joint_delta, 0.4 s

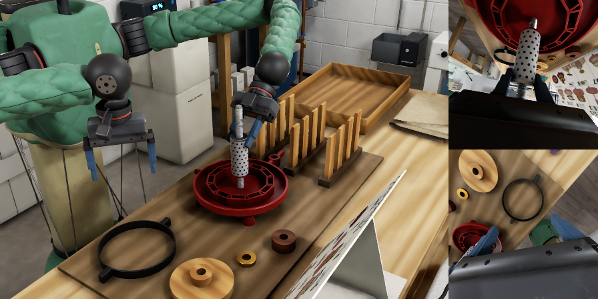R joints 107 55 -92 102 -79 99 -96, 768 -325 1095, 0 0 -100, -59 -81 0, 110. L joints 106 39 -104 101 128 -43 142, 811 -8 1049, 8 -74 -67, 99 11 0, 44. Torso joints 573. Camera 1528 -812 1629, -60 63 -49, 73 68 -3

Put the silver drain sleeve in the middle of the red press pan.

R500500500500500500500500 L475500489504485523489490
